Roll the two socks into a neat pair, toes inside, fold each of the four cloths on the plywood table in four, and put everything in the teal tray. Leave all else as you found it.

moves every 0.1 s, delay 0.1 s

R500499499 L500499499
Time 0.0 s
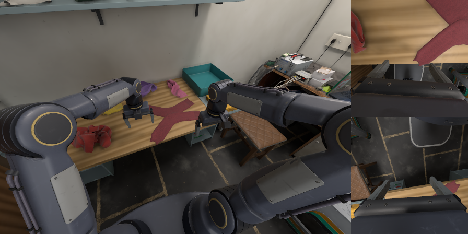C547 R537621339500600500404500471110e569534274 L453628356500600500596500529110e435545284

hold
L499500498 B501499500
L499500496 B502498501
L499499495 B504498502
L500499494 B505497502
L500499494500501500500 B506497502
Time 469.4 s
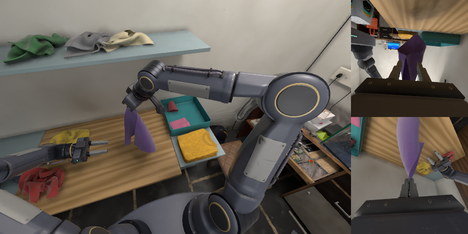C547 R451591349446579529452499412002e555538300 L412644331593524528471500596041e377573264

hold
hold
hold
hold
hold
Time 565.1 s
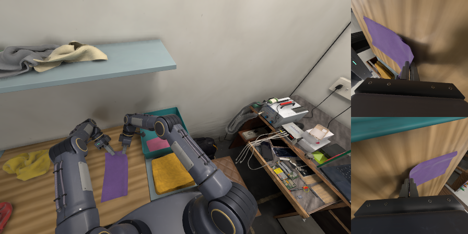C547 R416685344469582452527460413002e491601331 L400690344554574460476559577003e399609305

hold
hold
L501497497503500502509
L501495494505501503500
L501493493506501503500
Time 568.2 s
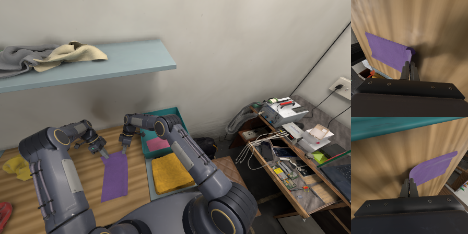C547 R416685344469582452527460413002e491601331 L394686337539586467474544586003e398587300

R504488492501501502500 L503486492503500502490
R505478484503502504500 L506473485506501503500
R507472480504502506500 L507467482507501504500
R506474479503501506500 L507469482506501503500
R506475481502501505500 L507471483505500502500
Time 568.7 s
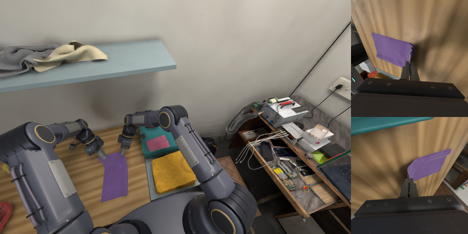C547 R418677338462582457527465410002e497588331 L396676331534590474473536589002e399574293

R505475481502501504500 L507473483504500502500
R506475481503501503500 L507474482504500501500
R506477481503500503500 L507476481503500501500
R506477481503500504500 L506477481503500501500
R506476481503501504500 L507477481503500502500
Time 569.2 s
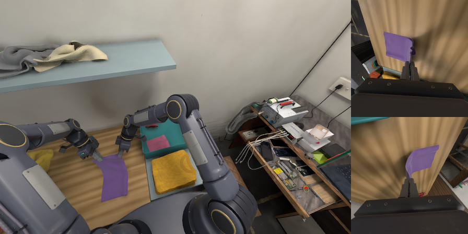C547 R421664327455581462528472408002e506569327 L399662321532593481472528592002e403555278

R507476482503501504500 L507476482504500502500
R507476482502500504500 L507476482504501502500
R507475483502500504500 L508476483503501501500
R508473484503501503500 L509474484503500501500
R509472484504501503500 L510472484504500501500
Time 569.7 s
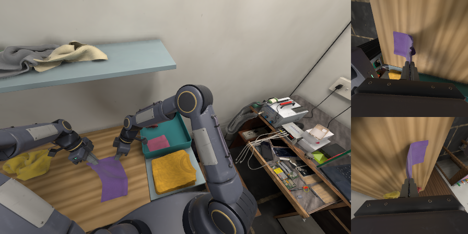C547 R424652319450579466529478407002e513560323 L402651313529595486472522593002e406545266

R510470483504500503500e516474481 L511470483504500501500
R513468483504500503500 L514468483504500501500
R515466484504500502500 L515466484504500502500
R517467486504500502500 L518467485504500502500
R519467488504500502500 L519467487504500501500
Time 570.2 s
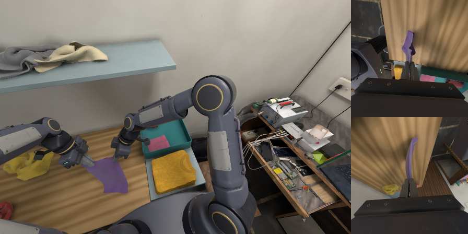C547 R430636311446579472529486405002e523547313 L409635305526596494471514595002e412537247

R519470492504500503500 L519470492504500501500
R519472496504500503500 L519471496505500501500
R520475501504500502500 L521475500504500501500
R522476504504500501500 L522476504504500501500
R524478507503499501500 L524477508504500501500
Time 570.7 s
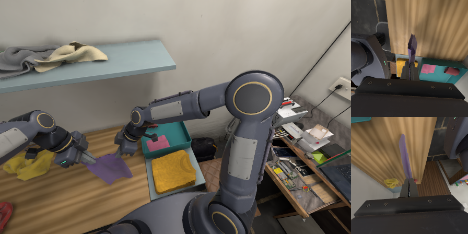C547 R441620310442579479529495404002e541537300 L420619303523597502471505595002e417534229

R526478509503500501500 L526477509504500501500
R529478511504500501500 L529479511503500501500
R530480512504500501500 L530480512504500501500
R530483514504500501500 L531483514504500500500
R530486515504500501500 L531485514504500500500
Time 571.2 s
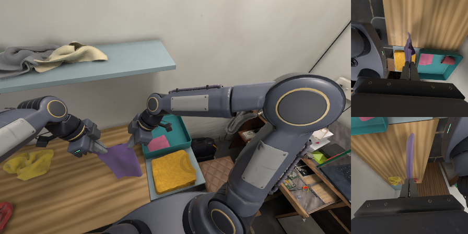C547 R454610315440579483529501404002e552535293 L433609309522597508471498596002e417534228

R530489515504500500500 L530490514504500501500
R529493514504500501500 L529493515504500501500
R528497514504500501500 L528496515504500501500
R528499516505500501500 L528498516505500501500
R527500518505500501500 L527500517506500501500
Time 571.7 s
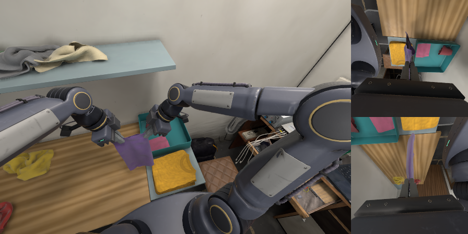C547 R469606324439578489529509405002e562534285 L448605317520597515471492595002e418533233

R527500520505500501500 L528500519506500502500
R528500521505500501500 L528500521506500502500
R528500522506500502500 L528500522506500501500
R527500523506500502500 L527500523506500501500
R526500523505500501500 L526500522506500501500
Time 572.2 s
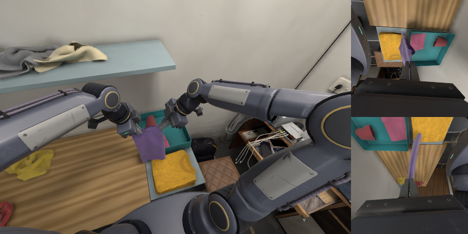C547 R485607337436577497529520406002e566534280 L464606330517595525471480594002e421533246

R525501524505500501500 L525500523506500501500
R524501524505500501500 L523501523505500502500
R522501524506500501500 L522501524505500502500
R520501524506500502500 L521501524506500501500
R518502523505500502500 L518501523506500501500
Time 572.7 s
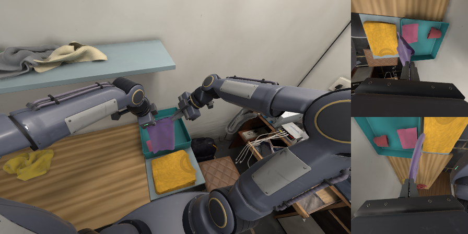C547 R497607350434575504528530409002e567535282 L476606343514593534472471591002e427534258

R516502522505501501500 L516502522506500502500
R514505521507501501500 L514505521507500502500
R513508521508500502500 L513508520508500502500
R512513521508500502500 L512513521508500502500e511506516
R511517522508500502500 L510517521508500502500
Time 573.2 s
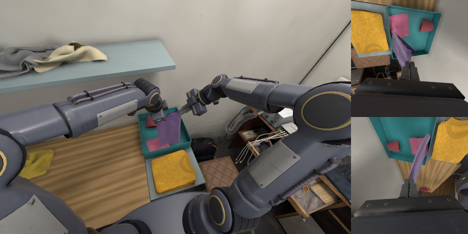C547 R504611361432572512527540412002e566536286 L483609354511589544473460588002e433535265

R508519522508500502500 L507519521508500502500
R505519521507500503500 L505519520508500502500
R501519520505501502500 L502519520506500501500
R499519520504501501500e496508524 L499519519
R498519520503500500500 L497520520502500501500
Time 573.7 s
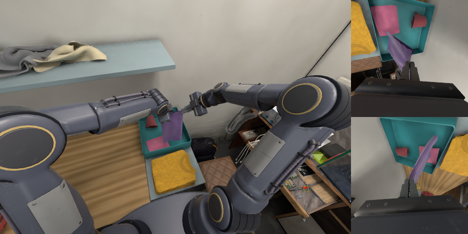C547 R507621373429568520525551417002e566539296 L486620366508584554474449582002e440538274

R497519520503500500500 L497519521503500501500
R497518521503500501500 L497518521503500501500
R496516522 L496516521503500500500
R495514523501501500500 L495515523
R493513525 L493513525
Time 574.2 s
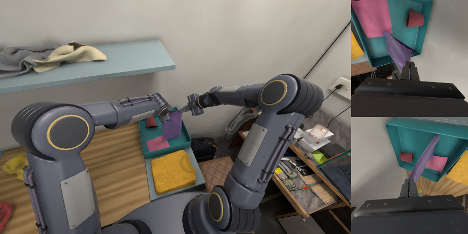C547 R505631385429566522525554419002e565546309 L484630378507582557475446580002e445544283

R491511527501501499500 L491511527
R491510528 L491509527
R491509527 L491508527
R491508526 L491508527
R491508525501501499500 L491509525e494522520
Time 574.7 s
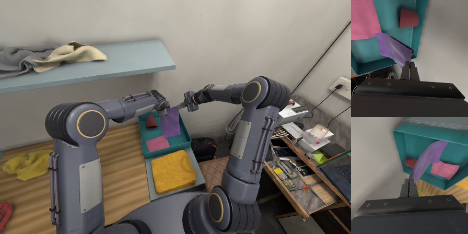C547 R501637400429567524524554420002e561554321 L480636393507582557475446580002e444553294

R492507523 L491508523
R492507522 L492507522
R493507522 L492506522
R493507522501501499500 L493506522
R494505519e485516515 L493506519
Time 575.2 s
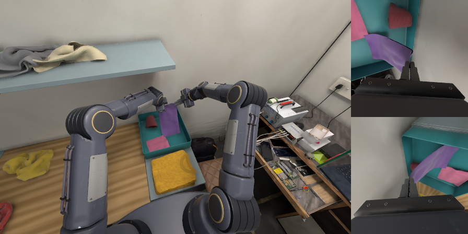C547 R497642413430567524524554420002e555563330 L476641405507582557475446580002e442564303

R495502511 L496503511
R498500503
hold
hold
hold
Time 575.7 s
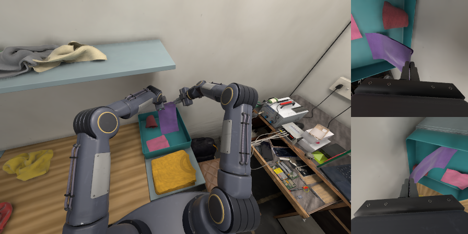C547 R496643417431568525524555420002e551567334 L475642410507582557475446580002e442569307

hold
R498498499 L498499499
R497498499
hold
hold
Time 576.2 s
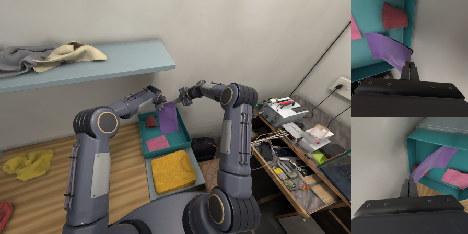C547 R495643417431568525524555420002e551567334 L474642410507582557475446580002e442569307

hold
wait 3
R499500499 L499500499
R498505502 L498505502
R497511505500501499500 L497511506
R497515507499501498500 L497516507499500500500
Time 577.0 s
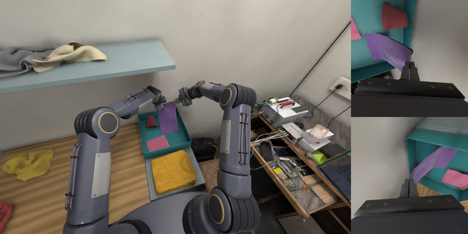C547 R495644418431568525524555420002e551568334 L474643411507582557475446580002e442570307

R498516506 L497517505
R499518503500501498500 L498518503
R500520501500501498500 L498519502499500500500
R499522500499502497500 L499521500498501499500
R500524499498502496500 L499524499497501498500
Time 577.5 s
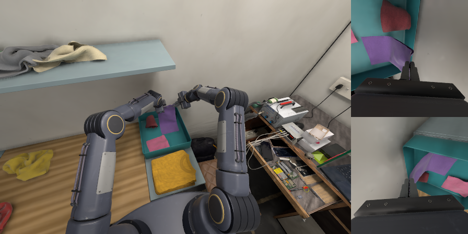C547 R494655421434571526525553419002e548574338 L473653414507583555475448581002e443577311

R500524498497502494500 L499525498496500497500
R501523498496503494500 L500524497496500497500
R501521496496503494500 L501521495496501497500
R502518494497502494500 L501517494496501497500
R503516491497502493500 L502516491495501496500
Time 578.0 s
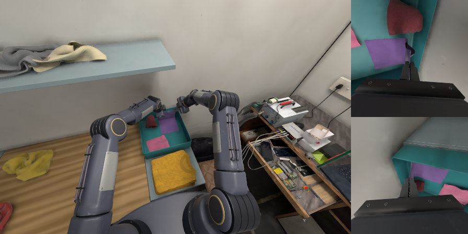C547 R495668420443579523526544414002e543579341 L474667412513587548473456586002e441587315

R504515489496502493500 L503514489496501496500
R504514487496502493500 L503514487496501496500
R505514486496502494500 L503514486495501497500e490510502
R504514486496502494500 L503514486495501497500e490511502
R504514487496502494500 L503514486495501497500e494509502
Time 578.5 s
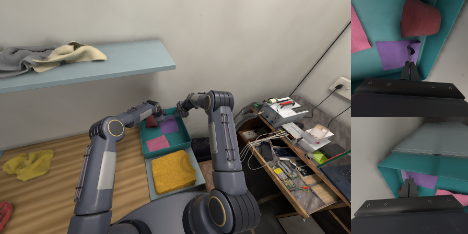C547 R497676414454586519527535410002e538578341 L476675407519589541472465590002e437591316

R504514486496502494500 L504514486495501497500
R505513486496501495500 L504513486495500497500
R505514485496501495500 L503514484495500497500
R505513485496501495500 L503513484496500497500
R503508490497501496500e490503500 L502508489497500498500
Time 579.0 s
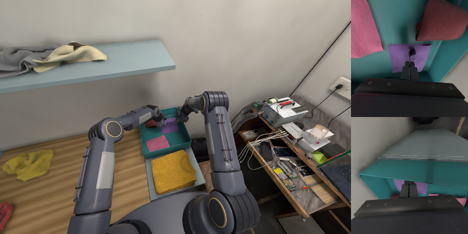C547 R499684407462591514528526408002e534578340 L478683400524591533472474592002e436593316

R502502496e493502500
Re496502500
L499498499
hold
hold
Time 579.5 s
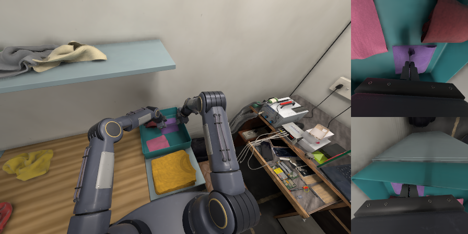C547 R500685406464592513528524407002e532578340 L478684399525591531471476593002e435594316

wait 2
R500499497501500500500 L500499497501500500500
R501500494502500500510 L500500494502500500510
R501500493502500500509 L501500493502500501509
R501500494501500500520 L501500493501500501520
R502501494 L501500494
